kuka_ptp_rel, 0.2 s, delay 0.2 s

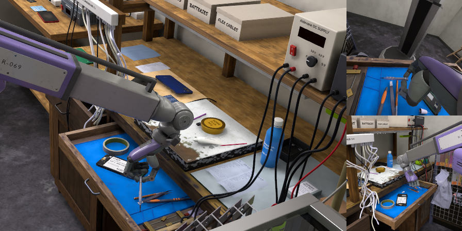R joints -32 66 222 -3 -102 -156, 515 248 53, 14 -27 -95, -97 -25 -7, 0, tips 18 37 104, 19 57 103, 7 34 81, -9 30 74, -18 31 66. Torso joints 698. Camera 773 -900 934, -14 87 -48, 97 21 10

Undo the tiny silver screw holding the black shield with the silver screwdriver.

PTP_REL {A1 0.61, A2 0.36, A3 -4.4, A4 -0.96, A5 -0.24, A6 -0.27}
